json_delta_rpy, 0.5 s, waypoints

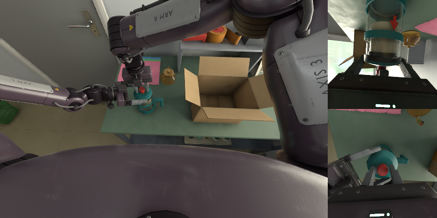R 455 121 973, 0 -1 -100, 14 -99 1, 38. L 455 124 946, 32 -88 -34, 94 34 0, 90. Base. Camera 119 6 1432, 46 2 -89, 4 -100 0

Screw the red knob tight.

{"right": {"position": {"x": 0.8, "y": -0.3, "z": -0.6}, "rotation": {"roll": 0.3, "pitch": 0.6, "yaw": 64.9}}, "left": {"position": {"x": 0.2, "y": 0.1, "z": 0.1}, "rotation": {"roll": -0.1, "pitch": 0.0, "yaw": 0.0}, "grip": 0.73}}
